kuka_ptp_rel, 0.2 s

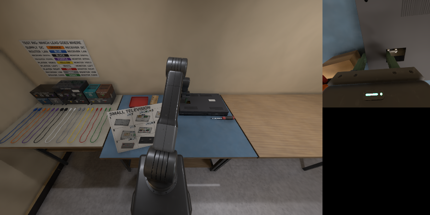R joints 12 65 57 -1 57 -10, 684 -200 57, 1 -2 -100, -2 -100 2, 56. Torso joints 513. Base. Head 0 45. Camera -85 -1 757, 71 0 -71, 0 -100 0

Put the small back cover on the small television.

PTP_REL {A1 -0.06, A2 0.16, A3 -0.05, A4 -0.01, A5 -0.11, A6 0.07}
GRIP(46.1)
